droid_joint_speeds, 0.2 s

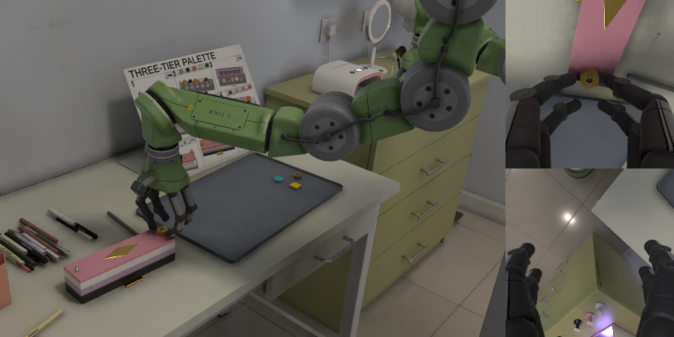R joints 10 -38 95 50 128 138 64, 436 -259 203, 0 0 -100, 60 80 0, 126, tips 18 -74 147, 18 74 147, -18 74 147, -18 -74 147. L joints 36 0 50 44 43 -116 -155, 457 451 70, 3 -7 -100, 93 38 0, 30, tips 19 22 147, 18 -24 146, -18 -18 145, -18 19 146. Torso joints 753. Base. Camera -418 964 695, 69 -57 -44, -61 -79 6

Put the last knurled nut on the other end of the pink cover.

[0.00, 0.00, 0.00, 0.00, 0.00, 0.00, 0.00, 0.00, 0.000, 0.000, 0.000, 0.000, 0.000, 0.000, 0.000, 0.000, 0.000, 0.000, 0.000, 0.000, 0.01, -0.03, 0.08, 0.01, 0.05, -0.09, 0.05, 0.77, 0.000, 0.000, 0.000, 0.000, 0.006, 0.000, 0.000, -0.006, 0.003, 0.000, 0.005, -0.001, 0.000, 0.000, 0.000, 0.00]
